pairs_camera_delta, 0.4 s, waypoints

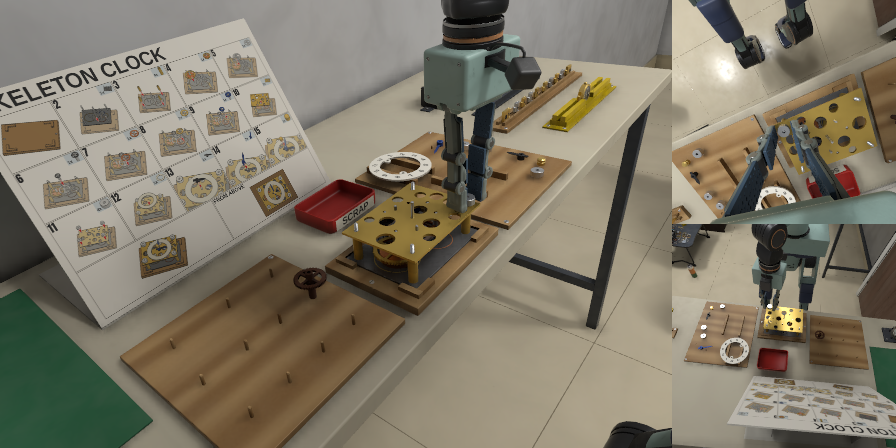R 167 -44 643, 11 84 54, -77 41 -49, 26. Base. Camera 396, -11 -84 -53

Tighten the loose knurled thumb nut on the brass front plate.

position x=+1 y=-1 z=+0 rotation rx=-5.6 ry=-44.6 rz=-28.4
